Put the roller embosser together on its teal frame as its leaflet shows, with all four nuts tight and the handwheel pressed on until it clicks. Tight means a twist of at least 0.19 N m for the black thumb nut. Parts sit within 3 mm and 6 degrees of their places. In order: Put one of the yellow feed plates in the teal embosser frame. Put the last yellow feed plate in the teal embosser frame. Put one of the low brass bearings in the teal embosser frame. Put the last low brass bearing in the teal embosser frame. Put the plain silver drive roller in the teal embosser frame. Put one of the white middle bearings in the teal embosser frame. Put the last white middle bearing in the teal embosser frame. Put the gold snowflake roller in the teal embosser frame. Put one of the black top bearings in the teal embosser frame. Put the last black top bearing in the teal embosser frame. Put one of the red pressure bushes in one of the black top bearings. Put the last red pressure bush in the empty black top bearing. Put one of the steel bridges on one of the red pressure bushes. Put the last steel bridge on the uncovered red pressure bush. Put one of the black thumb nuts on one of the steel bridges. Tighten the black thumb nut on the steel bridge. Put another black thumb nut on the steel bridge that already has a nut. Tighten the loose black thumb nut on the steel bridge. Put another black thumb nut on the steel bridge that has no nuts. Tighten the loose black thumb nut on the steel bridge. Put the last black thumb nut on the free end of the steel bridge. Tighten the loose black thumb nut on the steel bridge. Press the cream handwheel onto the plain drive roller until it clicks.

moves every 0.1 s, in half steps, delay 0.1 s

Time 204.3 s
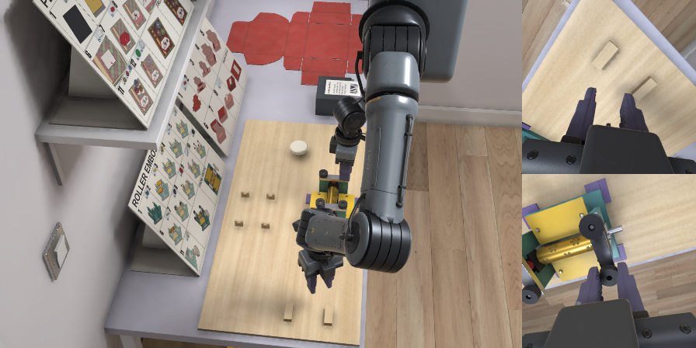C545 R548843591500600500525500597029e597765658 L525848502500600500407500463032e543732441

R497500500
hold
R499502504
R498504509
R484502510
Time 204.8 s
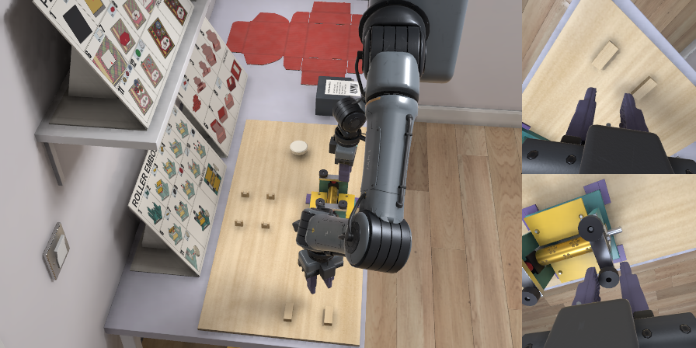C545 R547843592500600500525500597028e598765658 L525848502500600500407500463032e543732441

R470500508
R472500503
R492500491
R532500480
R562500482
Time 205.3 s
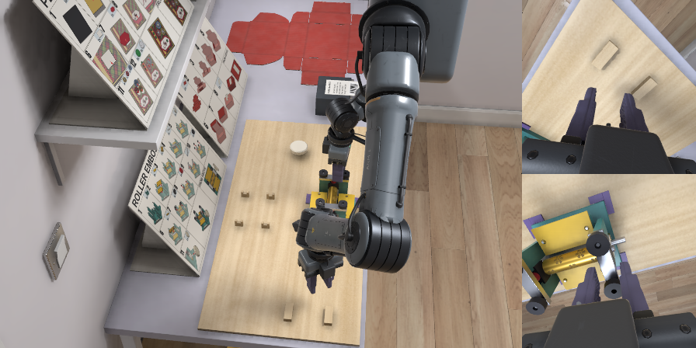C545 R543843591500600500525500597029e598765655 L524848502499600500407499463032e543732441

R553500490
R518500507
R469500518
R439500520
R448500509
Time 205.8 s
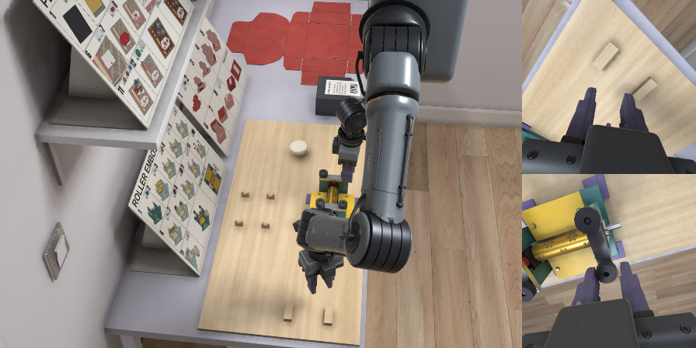C545 R547843591500600500524500597028e599764658 L525848502500600500407500463032e543732441

R484500492
R529500480
R561500483
R553500490
R518500507
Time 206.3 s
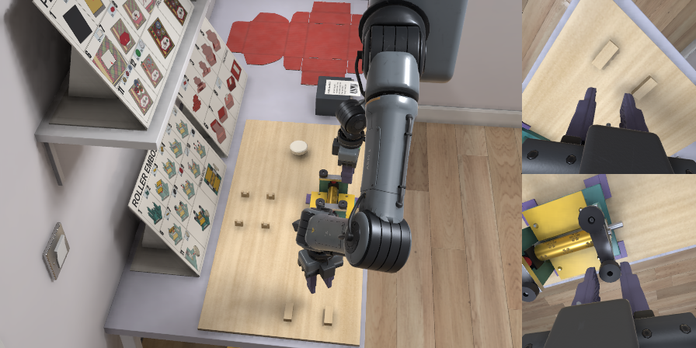C545 R551843590500600500524499597028e597765658 L525848502500600500407500463032e543732441

R469500518
R439500520
R450500507
R482500493
R532500480
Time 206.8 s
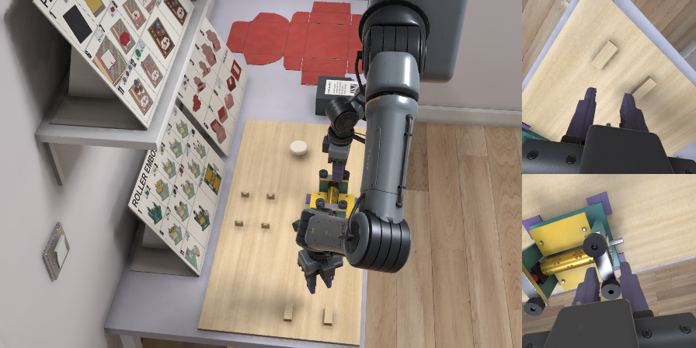C545 R543843592500600500525500597028e598765656 L524848502499600500407499463032e543732441

R562500482
R553500490
R516500508
R468500520
R439500520
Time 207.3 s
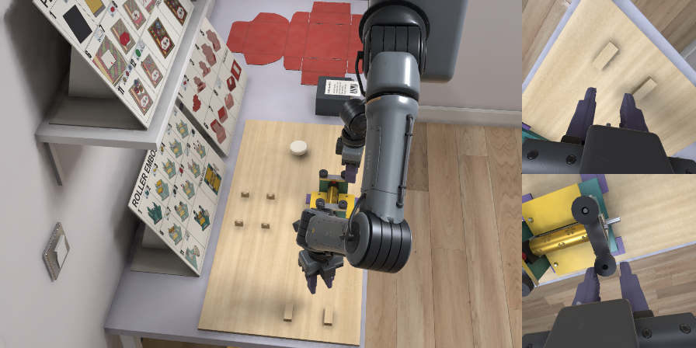C545 R551843591500600500524500597029e598764659 L525848502500600500407500463032e543732441

R448500509
R484500492
R531500479
R561500480
R552500491
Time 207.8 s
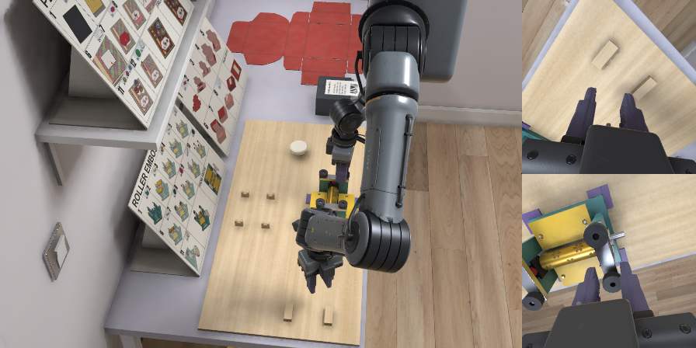C545 R547843591500600501525499597029e597765657 L524848502499600500407499463032e543732441

R518500507
R468500520
R439500520
R448500509
R484500492
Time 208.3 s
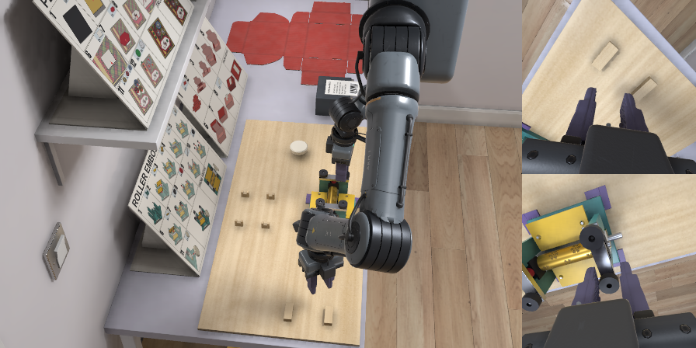C545 R544843592500600500525500597028e598764657 L525848502499600500407499463032e543732441

R531500482
R562500482
R552498491
R520498507
R486500517
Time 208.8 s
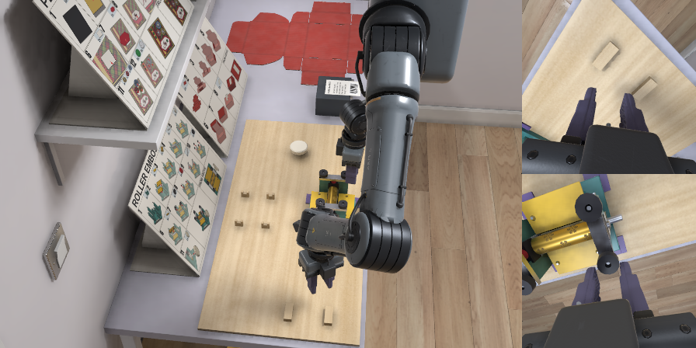C545 R552843590500600500524500597028e596764659 L525848502500600500407500463032e543732441

R471502513
R474502507
R487500500
R495500496
hold
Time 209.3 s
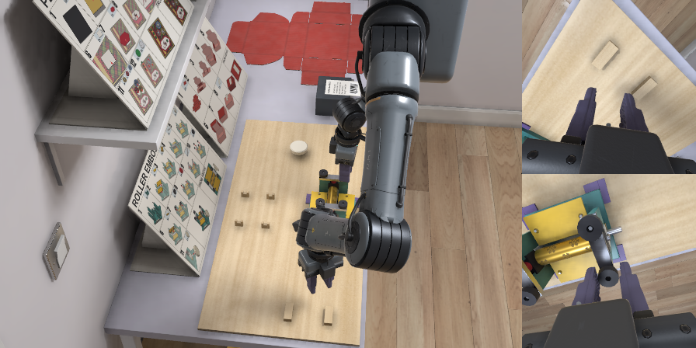C545 R547843591500600500525500597028e598764658 L525848502500600500407500463032e543732441

hold
hold
R502500504
R499500507
R484500510
R468500510
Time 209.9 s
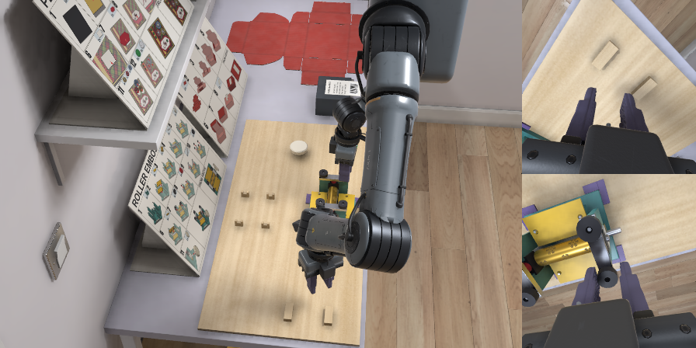C545 R547843592500600500524500597029e598764658 L525848502500600500407500463032e543732441

R472500503
R492500491
R532500480
R562500482
R553500490
